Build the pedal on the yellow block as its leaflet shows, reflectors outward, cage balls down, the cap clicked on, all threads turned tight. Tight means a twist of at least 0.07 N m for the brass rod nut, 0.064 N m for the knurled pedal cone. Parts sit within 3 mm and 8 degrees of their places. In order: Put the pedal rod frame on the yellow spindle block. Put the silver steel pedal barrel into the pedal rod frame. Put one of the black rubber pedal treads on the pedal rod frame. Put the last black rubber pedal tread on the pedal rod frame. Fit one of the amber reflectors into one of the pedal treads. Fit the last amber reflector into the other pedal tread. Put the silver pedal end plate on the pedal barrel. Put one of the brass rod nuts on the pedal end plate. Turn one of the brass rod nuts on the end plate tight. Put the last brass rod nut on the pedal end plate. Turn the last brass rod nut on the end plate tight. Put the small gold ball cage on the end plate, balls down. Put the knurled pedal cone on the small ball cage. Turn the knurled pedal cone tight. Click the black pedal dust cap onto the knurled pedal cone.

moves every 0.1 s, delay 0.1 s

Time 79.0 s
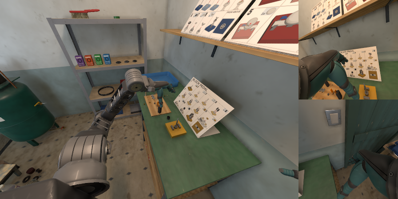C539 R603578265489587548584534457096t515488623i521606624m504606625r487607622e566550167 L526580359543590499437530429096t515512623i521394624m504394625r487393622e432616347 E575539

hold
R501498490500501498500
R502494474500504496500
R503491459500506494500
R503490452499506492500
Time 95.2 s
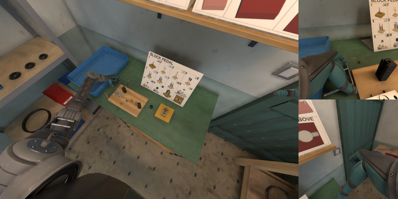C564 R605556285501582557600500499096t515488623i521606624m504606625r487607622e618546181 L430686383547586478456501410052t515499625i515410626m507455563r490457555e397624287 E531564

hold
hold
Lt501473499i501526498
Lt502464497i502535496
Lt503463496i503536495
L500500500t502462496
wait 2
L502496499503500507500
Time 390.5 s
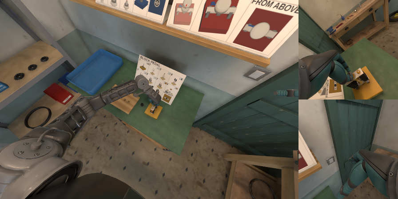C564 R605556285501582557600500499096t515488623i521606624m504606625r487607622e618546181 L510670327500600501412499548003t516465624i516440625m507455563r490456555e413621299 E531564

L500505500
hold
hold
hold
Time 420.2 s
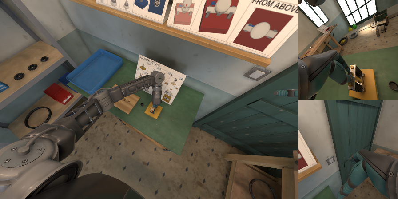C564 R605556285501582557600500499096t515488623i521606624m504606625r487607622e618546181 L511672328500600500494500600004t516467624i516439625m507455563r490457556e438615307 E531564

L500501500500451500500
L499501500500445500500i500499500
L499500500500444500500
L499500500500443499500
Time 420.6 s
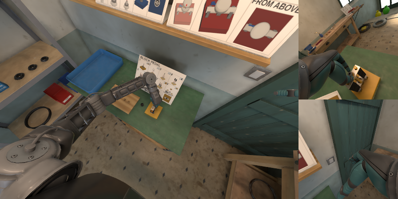C564 R605556285500582557600500499096t515488623i521606624m504606625r487607622e618546181 L511672328499600500431499572007t516468624i516438625m507455564r490458557e419622300 E531564

L499500500500444499500
L499500500500446499500t500501500m500500501r500500501
L500500500501448500500t500502500i500499500m500502503r500501504e480514472
L501500499501448500500t499502500i499499500m500502504r500501505
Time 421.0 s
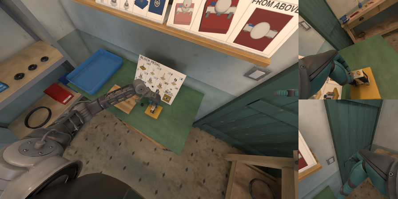C564 R605556285500582557600500499096t515488623i521606624m504606625r487607622e618546181 L510672328499600499400499498007t516469624i516438625m507455564r490458557e406627289 E531564

L501500499501450499500i499499500m500500503r500501505
L500499501501467499500m500500502r500501504
L500500501i500499500m500500502r500501504
hold
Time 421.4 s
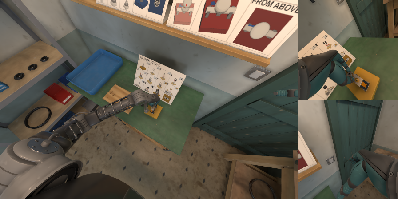C564 R605556285500582557600500499096t515488623i521606624m504606625r487607622e618546182 L510672328500600499417500445009t515470624i515436625m507456568r490459563e407633280 E531564

Lm499500502
L500500499500500500500m499500502
Lm500500502
L500500500t500499500m500499504
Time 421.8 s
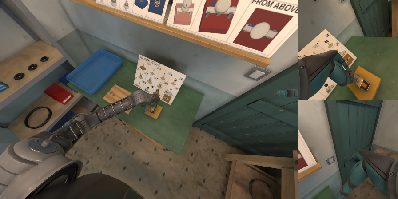C564 R605556285501582557600500499096t515488623i521606624m504606625r487607622e618546181 L510672328500600500418500443009t515470624i516435625m506457570r490460566e407633280 E531564

Lt500495499i500505499m500499502r500500499
L500501500500501500500t499500500i500501500m500500503r500500501
Lt500496499i500504499m500500501r500499500
L500500500500511500500t501493498i501506498m500500497r500499498
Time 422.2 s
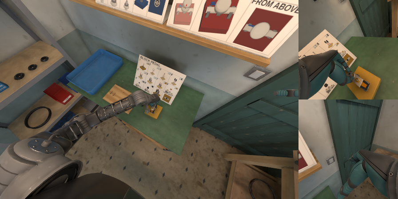C564 R605556285501582557600500499096t515488623i521606624m504606625r487607622e618546181 L510673328500600500417500444006t515468624i516438625m506457574r490460566e407633280 E531564

L500500500500531500500t501490497i501509497m500500497r500500497
L500500501500546500500m500500497r500500497e496478532
L500499501500551500500m500500497r500500497
L500499500500552500500m500500497r500500497
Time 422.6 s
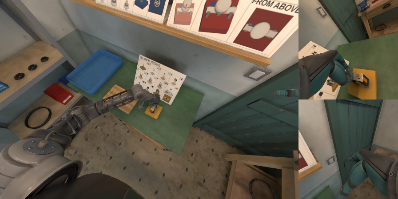C564 R605556285501582557600500499096t515488623i521606624m504606625r487607622e618546181 L510672328499600500400499500002t516466623i516440624m507456570r490459562e406625291 E531564

L500499501499554500500m500500497r500500497e529488525
L501499501499556500500t499493498i501507498m500500497r500499497
L501499500499557500500
L501499500499557500500m500500497r500499497
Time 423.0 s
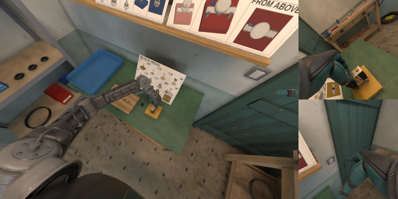C564 R605556285501582557600500499096t515488623i521606624m504606625r487607622e618546181 L510672328500600500432500573002t517465623i516440624m507456566r490458558e421620302 E531564

L501499500499557500500
L501499500499552500500
L501498500500531501500t498492498i501508498m500499498r500499499
L501498500500511501500
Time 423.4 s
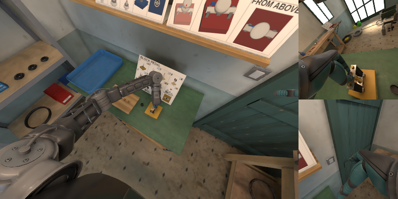C564 R605556285501582557600500499096t515488623i521606624m504606625r487607622e618546181 L510672328500600499494501600003t517466623i516440624m507456564r490458556e438614307 E531564

hold
Lt498493498
Lt499495499i501505499
L501500499t499499500i500502500
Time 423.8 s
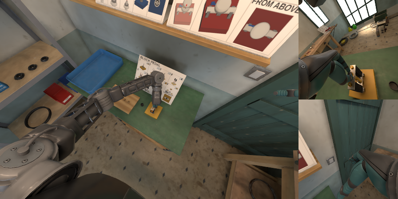C564 R605556285500582557600500499096t515488623i521606624m504606625r487607622e618546181 L510672328500600499496501600003t516466624i516440625m507455563r490457556e439614308 E531564

L501500499500494500500t500501500i500499500
L501500499500474500500t500501500i500498500
L500501500501454500500
L498501500500445500500i500499500
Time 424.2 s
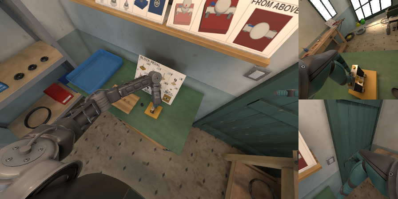C564 R605556285500582557600500499096t515488623i521606624m504606625r487607622e618546181 L511672328500600500460500592006t516468624i516438625m507455563r490457556e430618305 E531564

L498501500500443500500
L499501500500443500500
L500501500500444499500
L500500499500446499500t501499499e469515471
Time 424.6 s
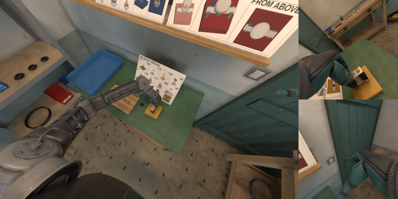C564 R605556285500582557600500499096t515488623i521606624m504606625r487607622e618546181 L511673328499600500405499531006t516468624i516438625m507455563r490457556e411623296 E531564

L500500499500448499500e481520466
L500500500501448500500
L500500500501448500500e503524464
L501499501501463499500
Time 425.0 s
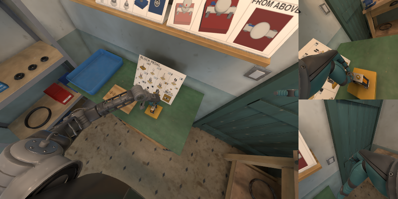C564 R605556285500582557600500499096t515488623i521606624m504606625r487607622e618546181 L510672328499600499411499455006t516467623i516438625m507455563r490457556e407632281 E531564

L501499500501484499500
hold
L499500501t500499500
Lt499499500
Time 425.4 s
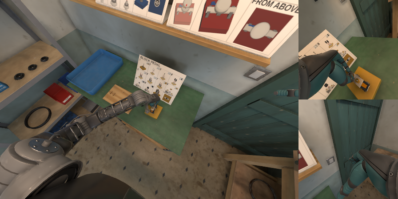C564 R605556285500582557600500499096t515488623i521606624m504606625r487607622e618546181 L510672328500600500418500443006t517468623i516438625m507455563r490457556e408634278 E531564

hold
hold
L499501500t499499500
hold
L500501501t499499500
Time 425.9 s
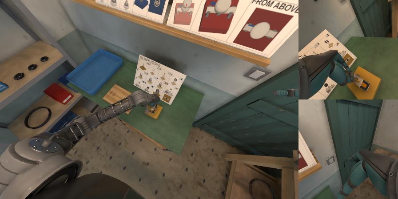C564 R605556285501582557600500499096t515488623i521606624m504606625r487607622e618546181 L510672328500600500418500443006t516467624i516438625m507455563r490457556e408634278 E531564

Lt499499500
hold
Lt499500500i499499500m499501512r500503510
Lt500496499i500504499m499501510r500503509
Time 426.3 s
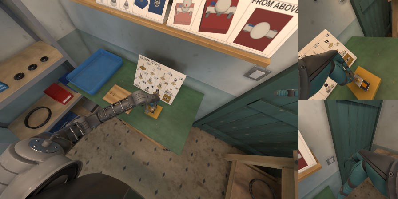C564 R605556285501582557600500499096t515488623i521606624m504606625r487607622e618546181 L510673328500600500418500443006t515468624i516438625m507456565r490458558e408634278 E531564

Lt500492498i501508498m500500505r500501505
L500500500500501501500t501490497i502510497m500500497r500500497
L500500500500508501500r500500497
L500500500500527500500m500500497r500500497
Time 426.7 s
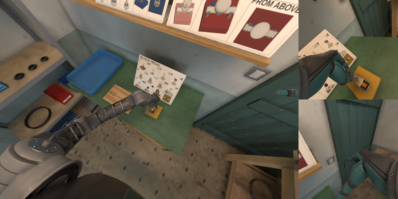C564 R605556285501582557600500499096t515488623i521606624m504606625r487607622e618546181 L510673328499600500415499447002t515466623i516441624m506457569r490460561e408634279 E531564

L500500500500544500500m500500497r500499497
L500500500499550500500m500500497e503479532
L500500499499551500500m500500497r500499497
L500500499499554500500
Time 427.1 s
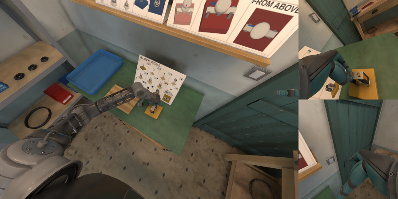C564 R605556285501582557600500499096t515488623i521606624m504606625r487607622e618546181 L510673328499600500401499515002t516465623i516440624m506456565r490459558e408625293 E531564

L500500500499556500500m500499498r500499498
L500500499499556499500
L500500499499556500500
L500500499500557500500
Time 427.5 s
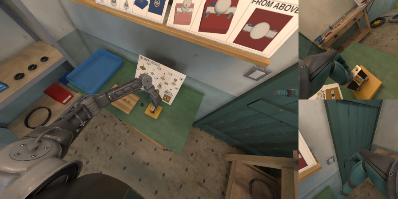C564 R605556285501582557600500499096t515488623i521606624m504606625r487607622e618546181 L510673328500600500446500584003t515465623i516440624m506455564r490458556e426619303 E531564

L500499499500555500500
L500499500500535501500
L500500500500513501500
hold
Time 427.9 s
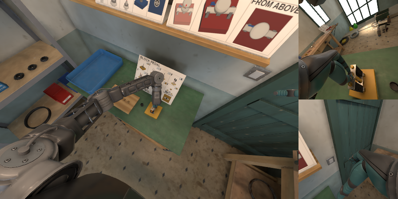C564 R605556285501582557600500499096t515488623i521606624m504606625r487607622e618546181 L511672328500600499496501600003t516466623i516440624m506455564r490458556e439614307 E531564

hold
Lt501493498i501507498r500499500
L499500500500495500500t500498499i500503499
L500500500500476500500t500501500i500499500r500501500
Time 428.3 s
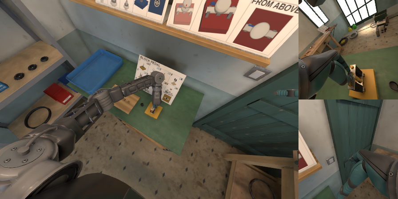C564 R605556285501582557600500499096t515488623i521606624m504606625r487607622e618546181 L511672328500600499493501600003t516466623i516440624m506455564r490457556e439615307 E531564

L500500500501456500500r500501500
L499500500500446500500
L499500500500443500500
L499500500500443499500
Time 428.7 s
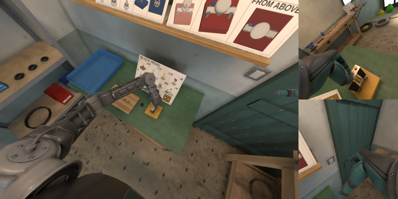C564 R605556285500582557600500499096t515488623i521606624m504606625r487607622e618546181 L510673328499600500428499569005t515467623i516439625m506455564r490458556e421621301 E531564

L500500500501443499500
L500500500501445499500
L500500500500448499500
L500500500500449499500e489518470
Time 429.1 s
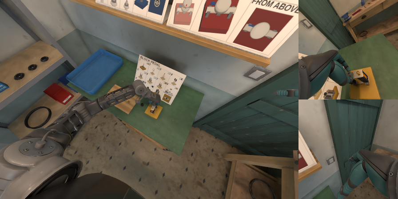C564 R605556285500582557600500499096t515488623i521606624m504606625r487607622e618546181 L510673328499600499400499494005t515467623i516438625m506455564r490458556e406626290 E531564

L501500500501449499500
L501499500501462499500
L500499500501482500500
L500499501
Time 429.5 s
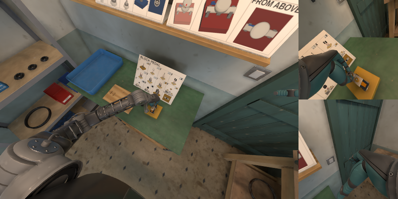C564 R605556285500582557600500499096t515488623i521606624m504606625r487607622e618546181 L510673328500600499418500443005t515467623i516439625m506455563r490458556e407633280 E531564

hold
hold
hold
Lt499502501i499499501m500501511r500502510
L501501500501501499500t500498500i500501500m500501510
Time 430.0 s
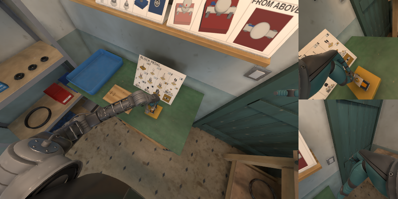C564 R605556285501582557600500499096t515488623i521606624m504606625r487607622e618546181 L510673328500600500418499443006t515468624i516438625m506456566r490459558e407633280 E531564

Lt500493498i500506498m500500505r500500505
L500501500500505500500t501489497i501510497m500500497r500500497
L500501500500523501500m500500497r500500497
L500500500500542501500m500500497r500500497
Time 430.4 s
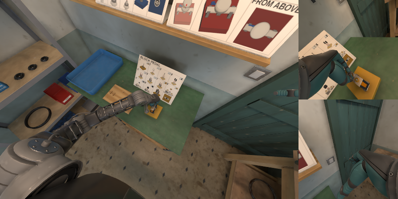C564 R605556285501582557600500499096t515488623i521606624m504606625r487607622e618546182 L510673328500600500410500457003t515466623i516441624m507457570r490460561e406631283 E531564

L500500501500550500500m500500497r500500497e501477533
L500500500499551500500t500491498m500500497
L500500500499553500500i501508497m500500497r500499497
L500500500499556500500m500500497
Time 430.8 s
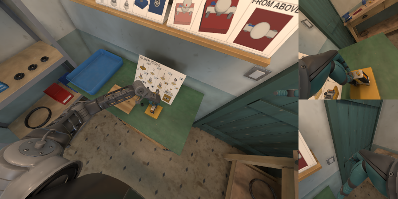C564 R605556285501582557600500499096t515488623i521606624m504606625r487607622e618546181 L510673328499600501402499521002t516466624i516441624m507456567r490460559e407624293 E531564

L501500500499557500500
L501500500500557500500t499491497m500499498r500499499
L501500500500557500500
L501499500500557501500
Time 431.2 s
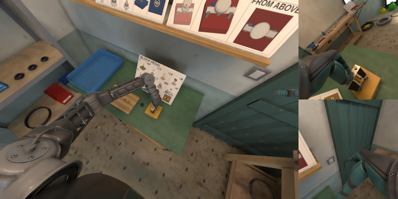C564 R605556285501582557600500499096t515488623i521606624m504606625r487607622e618546181 L511673328501600501461500592002t516465624i516440624m507456564r490458557e429617306 E531564

L501499500499540501500
L501499500499517501500
hold
hold
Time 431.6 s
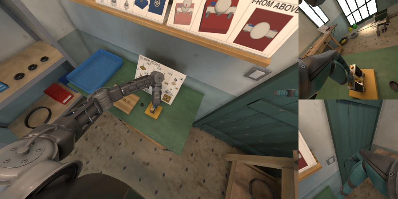C564 R605556285501582557600500499096t515488623i521606624m504606625r487607622e618546181 L511673328501600499496501600003t516465624i516440624m507455563r490458556e439614308 E531564

hold
hold
Lt499495498i501506498r500499499
L500500499500496500500t499499500i500501500r500499500
L500500499501477500500t500501500i500498500r500501500
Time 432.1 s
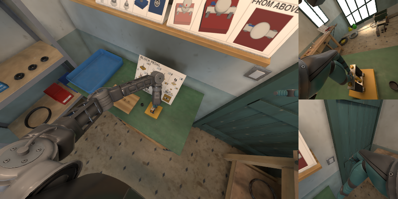C564 R605556285500582557600500499096t515488623i521606624m504606625r487607622e618546181 L511673328500600499495501600003t516466624i516440624m507455563r490457556e439613308 E531564

L500500500501456500500t500501500r500501501
L499501500500446500500
L499501500499443499500
L500501500500443499500i500501500
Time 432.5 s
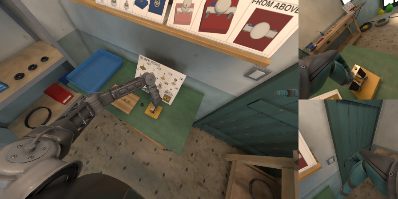C564 R605556285500582557600500499096t515488623i521606624m504606625r487607622e618546181 L511673328499600500428499569006t516468624i516438624m507455563r490458557e420620302 E531564

L500500500500444499500
L500500499500446499500e468516470
L500500499500448499500e480522465
L500501499500448499500i500501500
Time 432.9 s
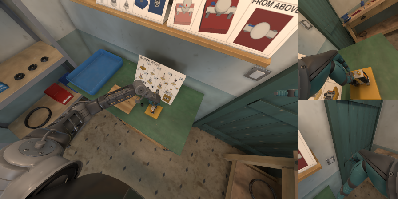C564 R605556285500582557600500499096t515488623i521606624m504606625r487607622e618546181 L510673328499600499400499495006t516468624i516439624m507455563r490458557e407627289 E531564

L500500501501448499500e502524463
L500499501501461499500
L501500500501482500500
L500500501
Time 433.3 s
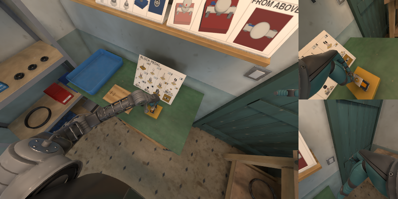C564 R605556285501582557600500499096t515488623i521606624m504606625r487607622e618546182 L510673328501600500417500444006t516468624i516439625m507455563r490458557e408634278 E531564

hold
Lt498501500i499498501m500501503r500501502
Lt499498500i499500500m499501511r500502509
Lt499494499i500505499m499501508r500501507
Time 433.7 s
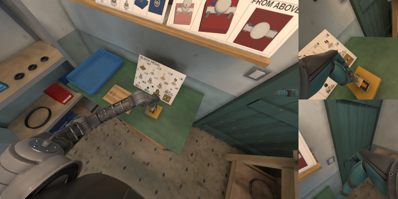C564 R605556285501582557600500499096t515488623i521606624m504606625r487607622e618546181 L510673328500600500417500444007t516469624i515438625m507456565r490459558e408634278 E531564

L500501500500501500500t501489497i502510497m500499502r500499501
Lt500489497m500500497r500500497
L500500500500515500500i501508497m500500497r500500497
L501500500500536500500t501490497m500500497r500500497
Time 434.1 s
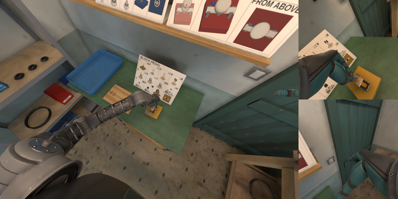C564 R605556285501582557600500499096t515488623i521606624m504606625r487607622e618546182 L510673328500600500412500452002t515466624i516441624m506457569r490459561e407633280 E531564

L500500501500548500500m500500497e497477535
L500500500500551500500i501508498m500500497r500499497
L501500500500552500500m500500497
L501500500499554500500
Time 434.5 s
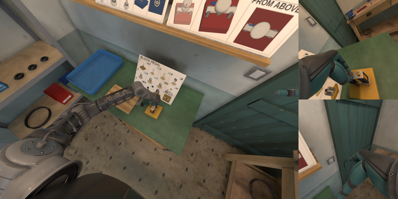C564 R605556285501582557600500499096t515488623i521606624m504606625r487607622e618546181 L510673328500600501403500524002t517465624i516440625m506456565r490458558e409624294 E531564

L501500500499556500500t499491497m500499498r500499498
L501500499499557500500
L501500499500557501500
L501500499500557501500
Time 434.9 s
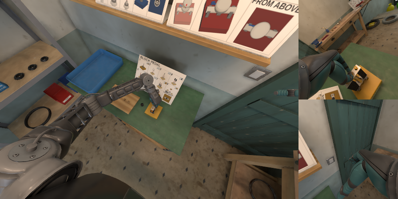C564 R605556285501582557600500499096t515488623i521606624m504606625r487607622e618546181 L511673328501600500444500583003t517465624i516440625m506455563r490457556e422620302 E531564

L501499500500549501500
L501499500500527501500
hold
L500499500500501501500
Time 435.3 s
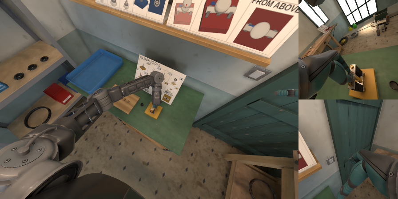C564 R605556285501582557600500499096t515488623i521606624m504606625r487607622e618546182 L511672328501600500496500600003t517465624i516440625m506455563r490457556e439614308 E531564

hold
Lt499495499i501506498
Lt500499500i500501500
L501500500500491500500t500502500i500498500
L501500500500469500500t500502500i500498500
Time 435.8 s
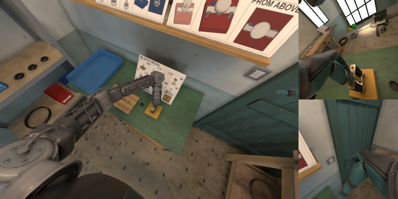C564 R605556285500582557600500499096t515488623i521606624m504606625r487607622e618546181 L511672328500600500496500600004t516466624i516440625m506455563r490457556e439614308 E531564

L499501499500451500500
L498501499500445500500
L499501500500444499500
L500500501500443499500
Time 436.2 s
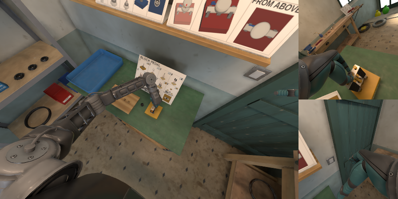C564 R605556285500582557600500499096t515488623i521606624m504606625r487607622e618546181 L511673328499600500431499572007t516468624i516438625m506455563r490457556e419621300 E531564

L499500500500443499500
L500500499500445499500e473519465
L500500499500446499500t500501500i500499500m500501503r500501503e486525459
L501501499500446499500t499501500m500502504r500501505
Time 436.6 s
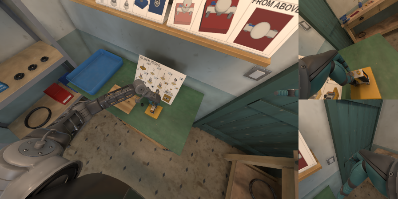C564 R605556285500582557600500499096t515488623i521606624m504606625r487607622e618546181 L510673328499600499400499497007t516468624i516438625m506455563r490457556e407629287 E531564

L500500501501451499500r500501505
L500499501501470499500t499501500i499499500m500501503r500501504
L500499501501489500500r500501504
Lm500500502
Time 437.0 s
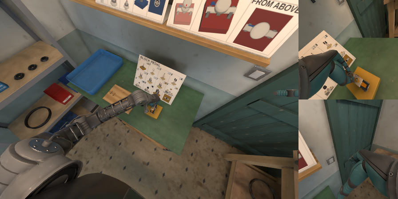C564 R605556285500582557600500499096t515488623i521606624m504606625r487607622e618546182 L510673328501600499416500445007t516469624i516437625m506458567r490459561e408635277 E531564

Lt500501500m500500502r500500503
Lt499499500i500502500m500499506r500500502
Lt500496499i501504499m500499504
L500500500500501500500t500497500i501504500m500499504r500500501
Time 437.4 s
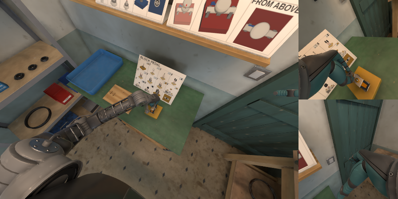C564 R605556285501582557600500499096t515488623i521606624m504606625r487607622e618546181 L510673328500600500417500444007t515469624i515437625m507458572r490459565e408635277 E531564

Lt500497499i500503499m500499501
L500500500500506500500t501494498i501505498m500499498r500500498
L501501499500525501500t501490497i501508497m500500497r500500497
L500501500500543501500t501491498m500500497r500500497e494480532
